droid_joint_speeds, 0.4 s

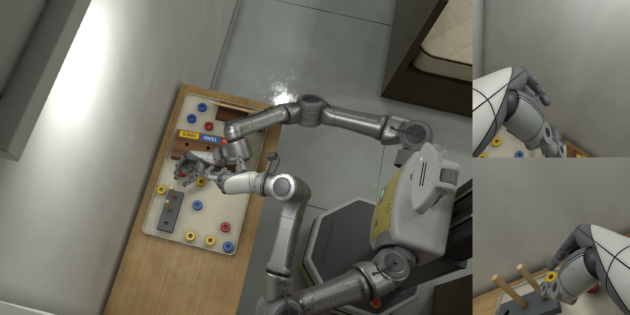R joints 70 21 -39 71 -146 52 -83, 812 130 889, 31 79 -53, 93 -36 0, 11, tips 15 31 134, 16 69 135, 7 47 81, -11 44 72. L joints 93 63 -49 121 57 -92 139, 662 134 1189, 58 -58 -57, -71 -71 0, 27, tips 15 -21 123, 16 -81 124, 7 -47 80, -11 -43 71. Torso joints 507. Camera 484 616 2517, 10 -36 -93, -95 -32 2

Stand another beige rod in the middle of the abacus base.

[0.06, -0.17, -0.04, -0.24, -0.08, -0.10, 0.02, 0.89, 0.000, 0.000, 0.000, 0.000, 0.000, 0.000, 0.000, 0.000, 0.000, 0.000, 0.000, 0.000, 0.00, 0.00, 0.00, 0.00, 0.00, 0.00, 0.00, 0.74, 0.000, 0.000, 0.000, 0.000, 0.000, 0.000, 0.000, 0.000, 0.000, 0.000, 0.000, 0.000, 0.000]
